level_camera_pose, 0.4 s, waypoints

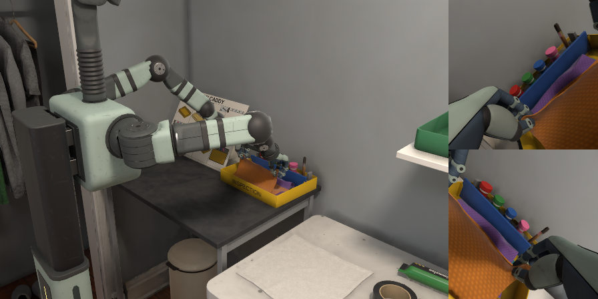R 188 662 1386, -2 99 12, 76 -6 65, 0, tips 13 37 103, 18 46 105, 3 45 104, -11 41 102. L 75 657 1531, 14 99 -4, -76 8 -65, 0, tips 13 -36 103, 18 -46 105, 3 -46 104, -10 -42 102. Base. Camera 757, 0 38 93, 100 0 0
R547666596498599512576494565000t500500500i500500500m500500500r500500500 L519664633514599496424508435000t500500500i500500500m500500500r500500500 B500500500

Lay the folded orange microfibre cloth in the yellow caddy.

R549669598497599511576495565000t501506498i500495498m500498499 L521667635512599495424506435000t501495498i499505498
